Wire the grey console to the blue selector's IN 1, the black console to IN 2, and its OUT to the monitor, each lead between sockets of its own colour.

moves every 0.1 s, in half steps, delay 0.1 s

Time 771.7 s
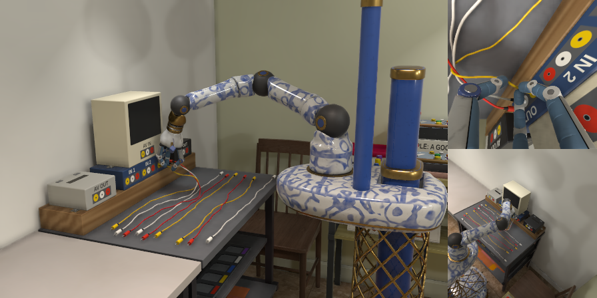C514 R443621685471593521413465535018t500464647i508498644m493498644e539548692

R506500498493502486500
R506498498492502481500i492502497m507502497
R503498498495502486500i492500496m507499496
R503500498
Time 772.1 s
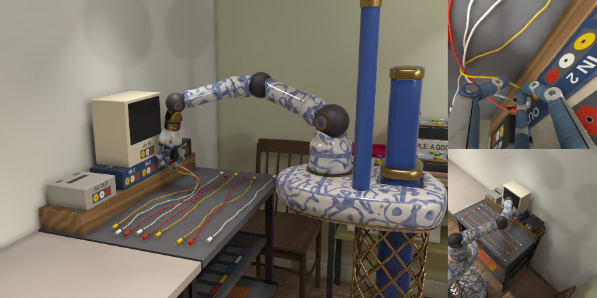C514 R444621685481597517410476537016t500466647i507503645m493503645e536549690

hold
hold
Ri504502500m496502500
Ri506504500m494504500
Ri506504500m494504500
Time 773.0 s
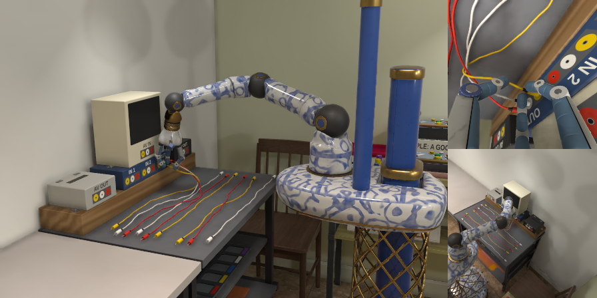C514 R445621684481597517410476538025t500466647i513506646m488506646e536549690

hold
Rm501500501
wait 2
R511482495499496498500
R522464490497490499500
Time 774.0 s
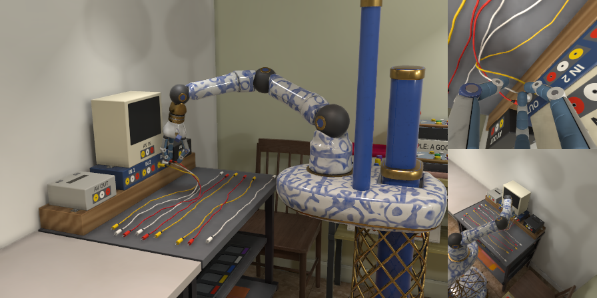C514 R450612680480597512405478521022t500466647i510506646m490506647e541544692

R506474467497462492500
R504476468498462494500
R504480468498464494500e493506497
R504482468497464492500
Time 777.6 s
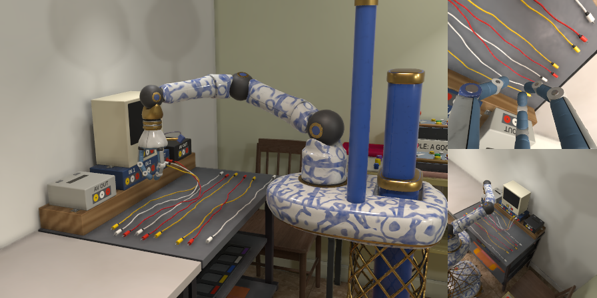C514 R441609604497600492469491405022t500466647i510506646m490506647e514545649

B500545500
B500540500
B500533500
B500526500
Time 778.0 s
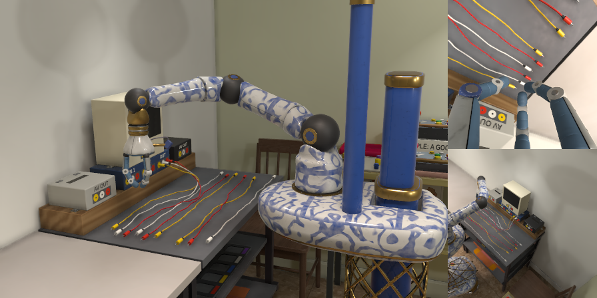C514 R434609588497600492469491405022t500466647i510506646m490506647e507545632

B500518500
hold
hold
hold
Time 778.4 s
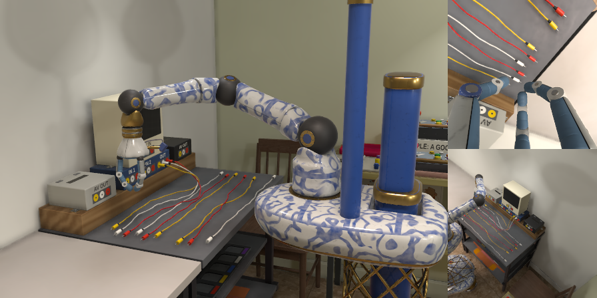C514 R432609584497600492469491405022t500466647i510506646m490506647e505545628

hold
hold
hold
R500522500508500497500
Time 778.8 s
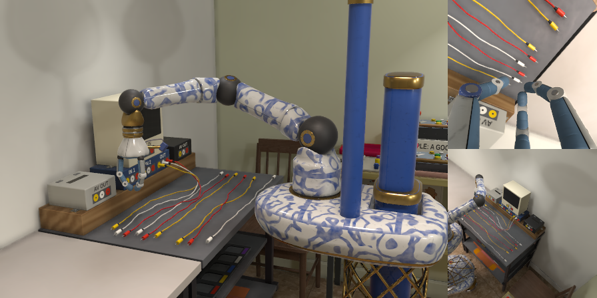C514 R432609584497600492469491405022t500466647i510506646m490506647e505545628

R499544498514500495500
R498548497517500496500
R499542496518500495500e475534481
R501538494517498496500e470604499
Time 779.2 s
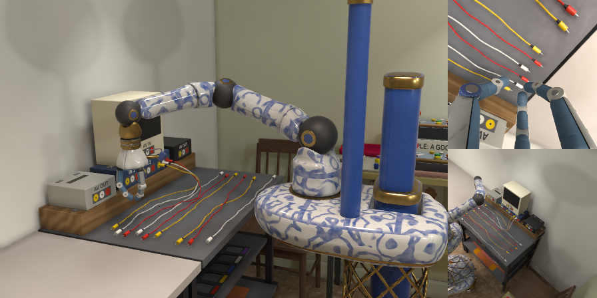C514 R432619583501600504469504405022t500466647i510506646m490506647e500550624

R500526500511500498500e480604506
Re495546503
hold
hold
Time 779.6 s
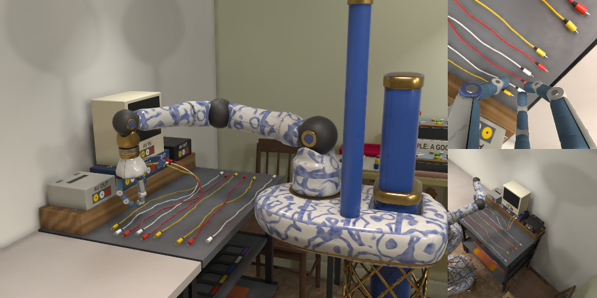C514 R432622584503600508469508405022t500466647i510506646m490506647e498563625

hold
R501496502
R499488506498500501500
R500474514497500502500
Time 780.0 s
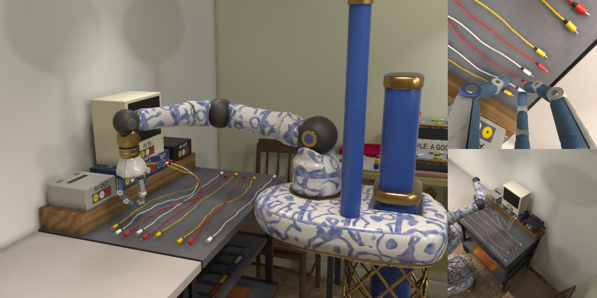C514 R432621584502600508469508405022t500466647i510506646m490506647e498563625

R503454525495498506500e520468522
R505434535493498507500e532448529
R511416544491496508500e543436534
R519402548491494511500e554428536
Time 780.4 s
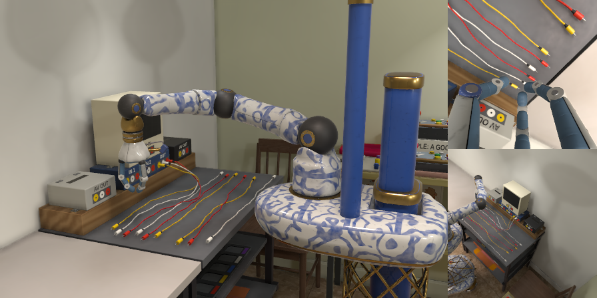C514 R433607591496600503471502404022t500466647i510506646m490506647e505552631

R528388551492494513500e567416534
R538378549492494513500e580406528
R550374544495492513500e592398517
R559374537497490514500e602396503
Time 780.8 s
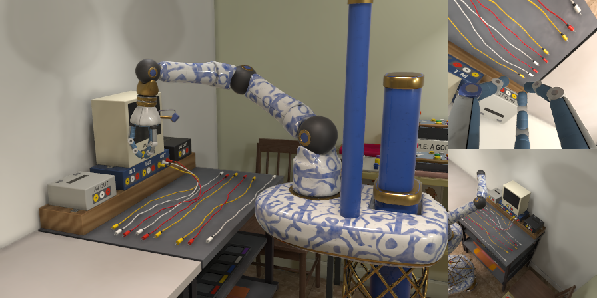C514 R441581602486599497477494403022t500466647i510506646m490506647e523532638

R570382524499490513500e609394486
R574394509501490509500e610396466
R576410494503490505500e605402445
R571428480505490504500e596408424
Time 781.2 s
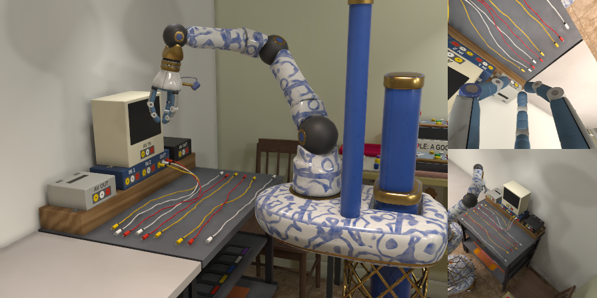C514 R457557604478597497485494401022t500466647i510506646m490506647e548509631

R566452472507492500500e583418406
R555476464507496495500e565428390
R543498460506498491500e542442378
R531520464505500489500e522456373
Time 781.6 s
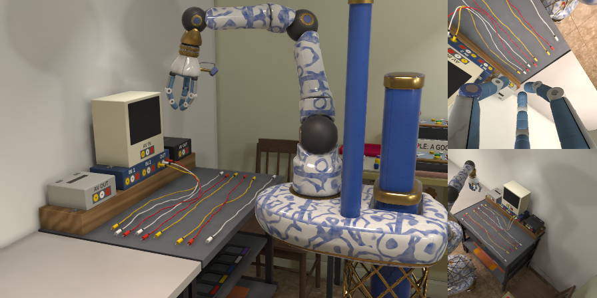C514 R469552597479598502489500401022t500466647i510506646m490506647e563493607

R521540471504504488500e501470375
R512554479501506487500e482482382
R506564491501510487500
R503570501501512487500e454502405
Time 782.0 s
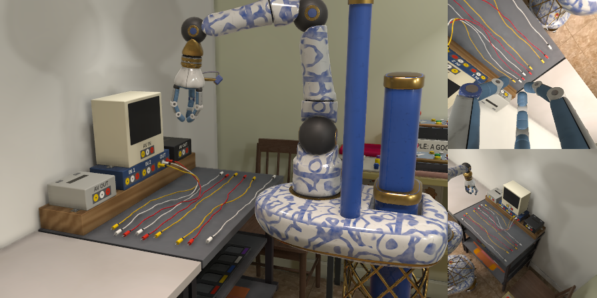C514 R473564592489599505484503401022t500466647i510506646m490506647e560489581

R500570507499512488500
R500572514499512491500
R502566518500512493500
R504556519500512493500e453518464
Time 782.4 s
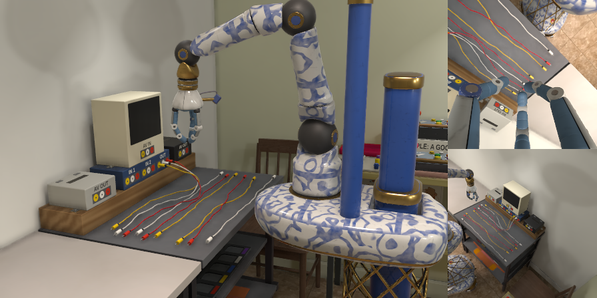C514 R473580595498600505476505403022t500466647i510506646m490506647e548492566

R502546518499510496500e460516470
R503534515499508496500e469512480
R505522511e480508489
R501510504500502500500
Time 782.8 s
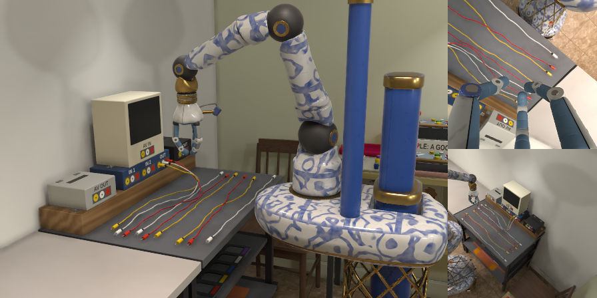C514 R474588598502600505470505405022t500466647i510506646m490506647e540495561

R500502500
hold
hold
hold
R478514493502500499500
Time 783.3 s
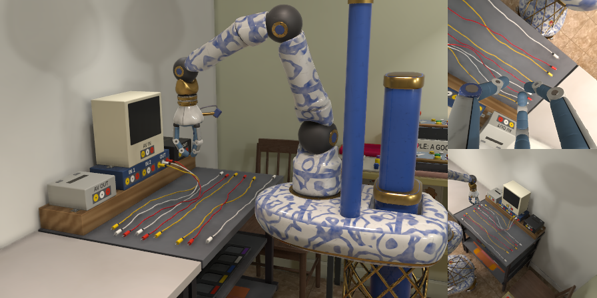C514 R474588598501600505470505405022t500466647i510506646m490506647e540495561

R455530487
R433544483504500499500
R421552481507500500500
R416558477507500500500
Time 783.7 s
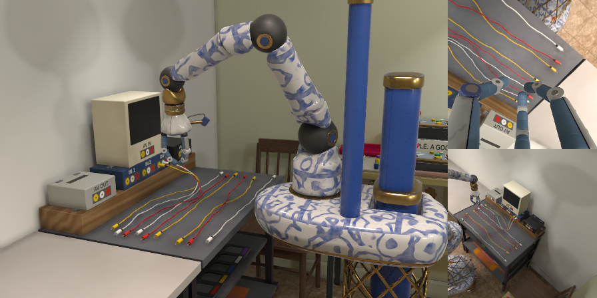C514 R461597595503600508470509405022t500466647i510506646m490506647e525504555

R413564475506500498500e419574471
R413564475507500500500e424578475
R417566475507500500500e431578482
R427566475506500501500
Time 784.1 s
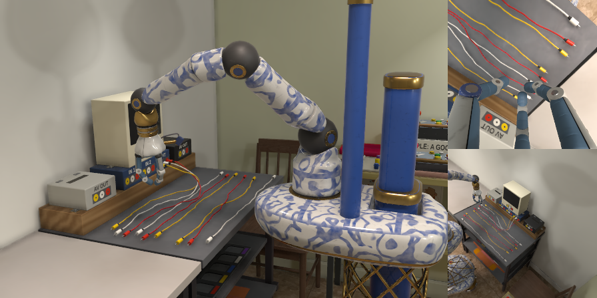C514 R442612589506599513470514406022t500466647i510506646m490506647e508521550

R436566478506500501500
R458564481
R477558484502500503500
R489546488
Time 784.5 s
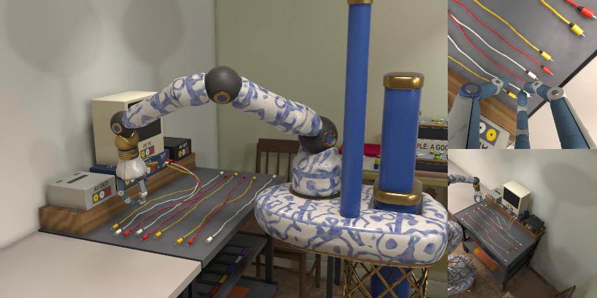C514 R432626585506598516470517406022t500466647i510506646m490506647e499533549

R493536490501500502500
R497520495
hold
hold
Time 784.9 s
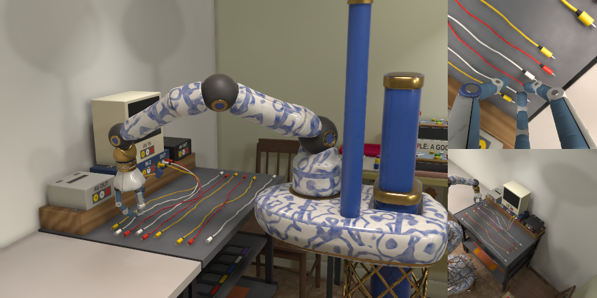C514 R432631583505598517470518406022t500466647i510506646m490506647e498536548

hold
hold
R509512506e499504496
R516528513e498508494
R519534516
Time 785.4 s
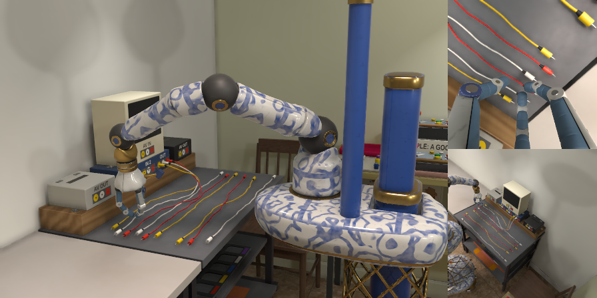C514 R433633584505598517470517406022t500466647i510506646m490506647e498537547

R517536515
R512534511
R506530505
R504526502
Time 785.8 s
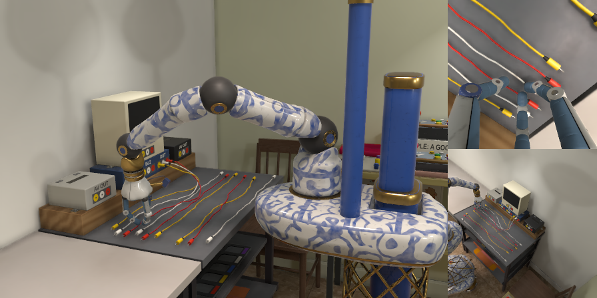C514 R436641587505598517470517406022t500466647i510506646m490506647e497539548

R503520501
R500510500
hold
hold
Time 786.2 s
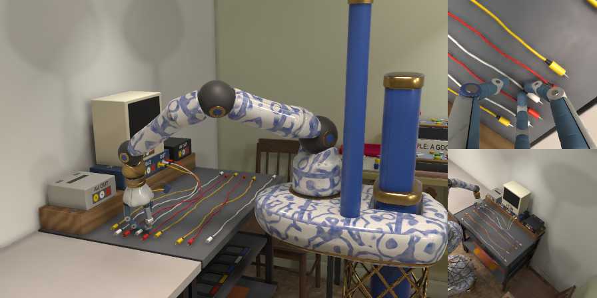C514 R436645587505598517470518406022t500466647i510506646m490505647e496541548

Rm501501499
hold
Rm501502499
R500502500
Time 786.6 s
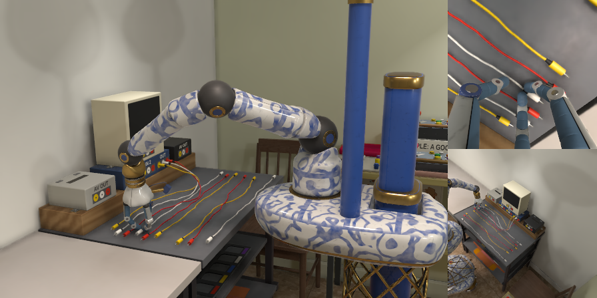C514 R436645587505598517470517406022t500466647i510506646m491506646e496540548

Rm499502501
Rm498501502
Rm497501503
hold
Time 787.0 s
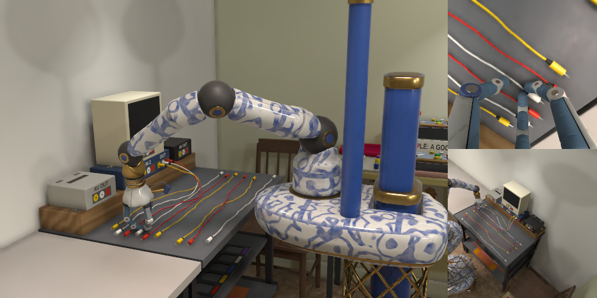C514 R436645587505598517470517406022t500466647i510506646m490507647e496541548

Rm498500502
Rm498500501
Rm498499501
Rm498499500
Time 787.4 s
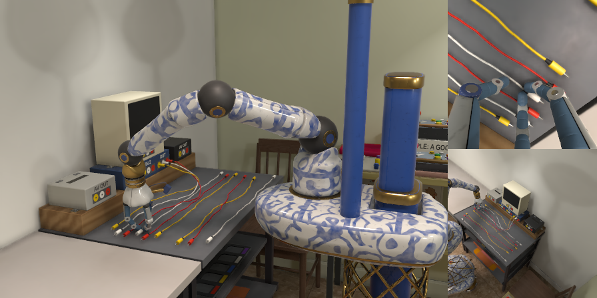C514 R436645587505598517470517406022t500466647i510506646m490506647e496541548

Rm498500499
hold
Rm498502499
Rm500501500
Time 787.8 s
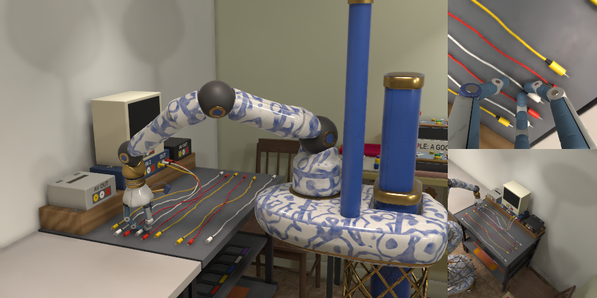C514 R436645587505598517470517406023t500466647i510506646m489505646e496541548

Rm501500500
hold
Rm502500501
hold
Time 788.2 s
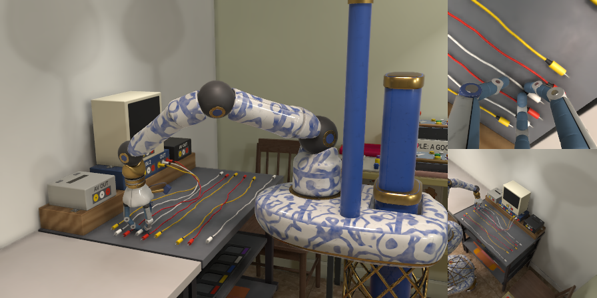C514 R436645587505598517470517406023t500466647i510506646m489506646e496541548

Rm501500500
R500502500
R500504500
Rm500501500
